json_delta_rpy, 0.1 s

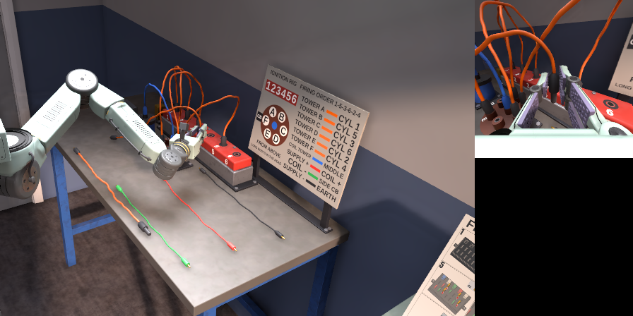R 825 98 165, 76 65 0, 65 -76 1, 18. Base. Camera 139 -1203 909, 47 73 -50, 86 -51 7

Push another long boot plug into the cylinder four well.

{"arm": {"position": {"x": 17.9, "y": 14.7, "z": -0.6}, "grip": 0.00}}
